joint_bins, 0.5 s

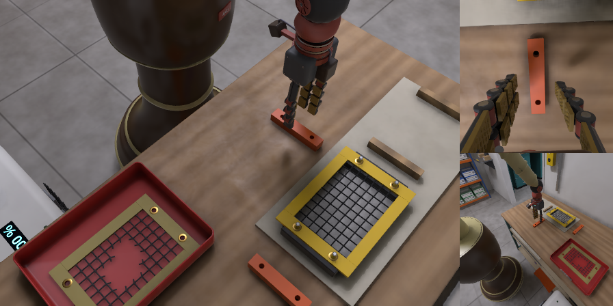R joints 25 15 51 79 0 35 -14, 531 -235 868, 0 0 -100, -19 -98 0, 50. Torso joints 262. Base. Camera 720 -803 1580, -29 47 -83, 85 53 0

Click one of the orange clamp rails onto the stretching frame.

128 142 131 120 128 119 128 68 128 128 128 128
